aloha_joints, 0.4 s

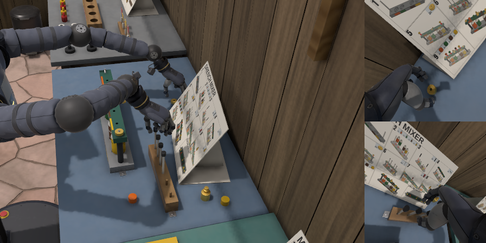R joints 120 34 -125 103 -109 66 -87, 597 -182 179, 0 0 -100, 94 -34 0, 41, tips 15 19 124, 24 75 125, 6 75 125, -10 40 66, -21 39 60. L joints 87 16 -117 33 127 -37 -25, 768 181 40, 0 0 -100, -87 50 0, 53, tips 15 -13 125, 24 -81 125, 6 -81 125, -10 -40 66, -21 -39 60. Torso joints 667. Base. Camera 315 -1221 1129, 26 72 -64, 96 -29 5
[1.515, 0.284, -2.040, 0.578, 2.224, -0.654, -0.433, 0.55, 0.015, -0.013, 0.125, 0.024, -0.081, 0.125, 0.006, -0.081, 0.125, -0.010, -0.040, 0.066, -0.021, -0.039, 0.060, 2.089, 0.598, -2.180, 1.799, -1.898, 1.151, -1.518, 0.42, 0.015, 0.019, 0.124, 0.024, 0.075, 0.125, 0.006, 0.075, 0.125, -0.010, 0.040, 0.066, -0.021, 0.039, 0.060, 0.667, 0.000, 0.000, 0.000]

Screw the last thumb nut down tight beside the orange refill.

[1.468, 0.272, -2.016, 0.547, 2.216, -0.636, -0.458, 0.41, 0.015, -0.020, 0.125, 0.024, -0.073, 0.125, 0.006, -0.073, 0.125, -0.010, -0.040, 0.066, -0.021, -0.039, 0.060, 2.090, 0.598, -2.179, 1.800, -1.898, 1.153, -1.516, 0.42, 0.015, 0.019, 0.124, 0.024, 0.075, 0.126, 0.007, 0.076, 0.125, -0.010, 0.040, 0.066, -0.021, 0.039, 0.060, 0.667, 0.000, 0.000, -0.001]
